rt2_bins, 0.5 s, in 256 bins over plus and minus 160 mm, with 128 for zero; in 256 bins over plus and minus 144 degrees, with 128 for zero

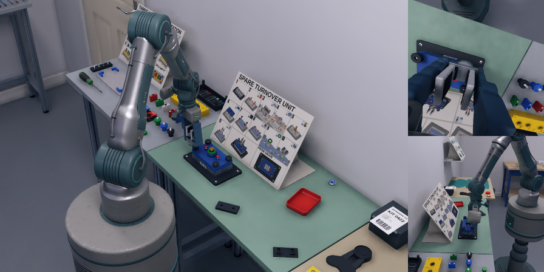R 478 159 969, -1 -1 -100, 22 98 -1, 53. Base. Camera -745 -1081 2218, 59 56 -58, 68 -74 -2

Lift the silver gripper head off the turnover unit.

0 101 179 68 128 128 128 133 128 128 128
